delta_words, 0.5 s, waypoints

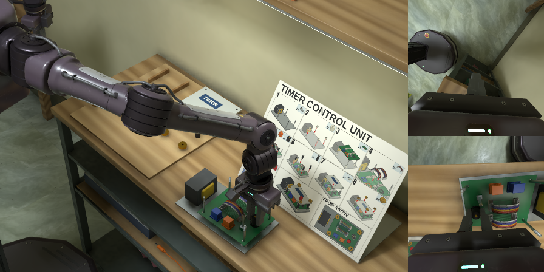R 129 1257 1100, 0 100 0, -73 0 69, 18. L -526 1170 1769, 0 100 0, 35 0 94, 0. Base. Camera 1307, 0 66 75, 100 0 0

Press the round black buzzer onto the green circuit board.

R down 13 tipaway 0 close 18 L right 0 open 1 B500500500
